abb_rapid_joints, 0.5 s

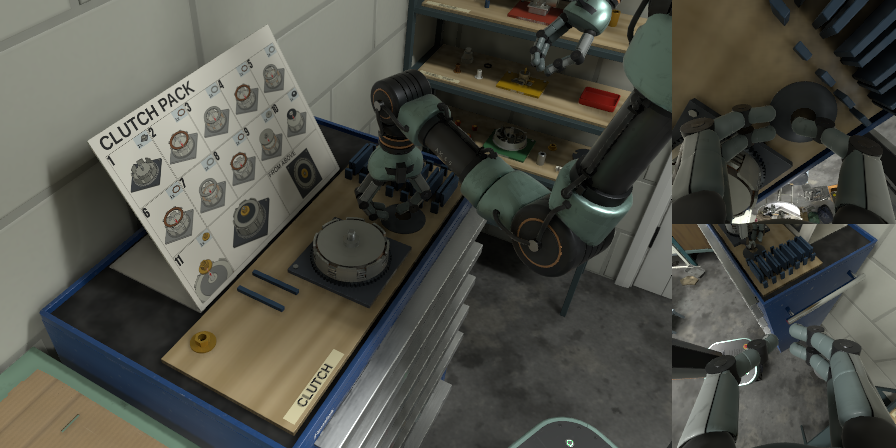R joints 13 13 102 59 -100 24, 490 -139 171, 9 70 -71, 99 -13 0, 12, tips 0 -15 145, 12 14 147, -12 14 146. L joints 7 4 96 5 -103 64, 453 262 22, 0 0 -100, -45 -89 0, 16, tips 0 17 129, 12 -16 131, -12 -16 131. Torso joints 943. Base. Camera -171 842 757, 60 -44 -67, -59 -81 1
T_ROB_R: MoveAbsJ [12.5,13.3,102.3,59.0,-100.2,24.4], vmax, fine, tool0;
T_ROB_R: g_MoveTo 11.9;
T_ROB_R: Set_thumb [0.0,-15.0,145.5];
T_ROB_R: Set_index [11.5,14.1,146.8];
T_ROB_R: Set_middle [-11.5,13.8,146.2];
T_ROB_L: MoveAbsJ [6.5,4.5,96.1,4.6,-102.6,63.5], vmax, fine, tool0;
T_ROB_L: g_MoveTo 15.5;
T_ROB_L: Set_thumb [0.0,16.7,129.1];
T_ROB_L: Set_index [11.5,-16.2,130.6];
T_ROB_L: Set_middle [-11.5,-15.6,130.7];
Set_torso [942.5];
Set_base [0.0,0.0,0.0];

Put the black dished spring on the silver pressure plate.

T_ROB_R: Set_thumb [0.0,-15.1,145.5];
T_ROB_R: Set_index [11.5,14.2,146.8];
T_ROB_L: MoveAbsJ [6.4,4.8,94.3,4.9,-100.6,63.4], vmax, fine, tool0;
T_ROB_L: g_MoveTo 15.9;
T_ROB_L: Set_thumb [0.0,17.0,129.3];
T_ROB_L: Set_index [11.5,-16.5,130.7];
T_ROB_L: Set_middle [-11.5,-15.9,130.8];
Set_base [0.1,-0.1,0.0];
